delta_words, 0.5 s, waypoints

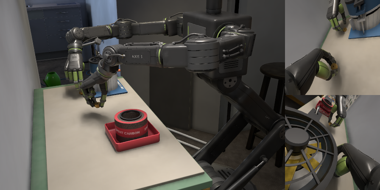R -289 434 1200, 1 100 0, 5 0 -100, 36, tips 15 21 124, 24 72 126, 6 72 126, -10 40 66, -21 39 60. L -186 430 989, 0 100 1, 89 1 -46, 17, tips 15 -30 124, 23 -62 125, 5 -62 125, -10 -43 56, -22 -42 51. Base. Camera 486, -2 38 93, 100 4 0

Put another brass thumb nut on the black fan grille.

R right 1 down 23 tipaway 0 close 11t500505500i500494500m500494500r500500500l500500499 L right 0 close 15t503479493i499511496m500510496r500500500l501501501 B500500500
